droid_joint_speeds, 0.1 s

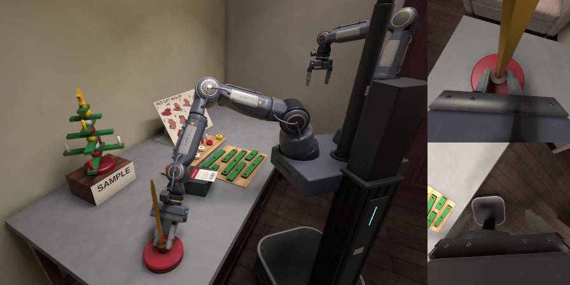R joints -10 11 9 97 -21 79 24, 407 -180 376, 0 0 -100, 0 -100 0, 110. L joints 71 55 -45 84 -21 8 -92, -134 744 52, -58 36 -73, 53 85 0, 34. Torso joints 576. Base. Camera -653 719 656, 86 -24 -45, -28 -96 -1

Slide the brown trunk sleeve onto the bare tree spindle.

[0.00, 0.00, 0.00, 0.00, 0.00, 0.00, 0.00, 0.00, 0.00, 0.00, 0.00, 0.00, 0.00, 0.00, 0.00, 0.59, 0.000, 0.000, 0.000, 0.00]
